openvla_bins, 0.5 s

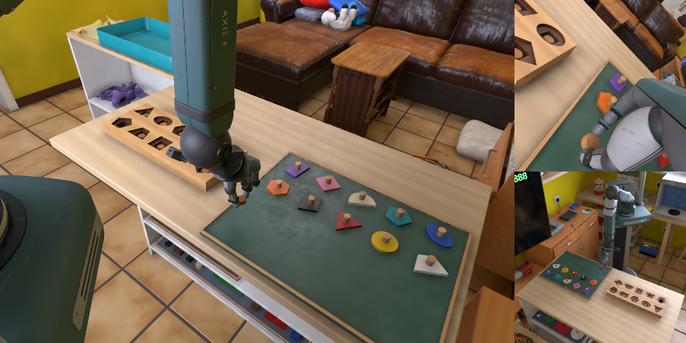R -33 54 699, -5 77 64, 58 -50 65, 10, tips 15 28 124, 15 62 125, 6 44 71. Base. Camera 559, 5 -77 -64

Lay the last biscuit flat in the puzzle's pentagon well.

56 84 176 131 87 93 15 128 128 128 128 128 128 128 128 128 128 128 128
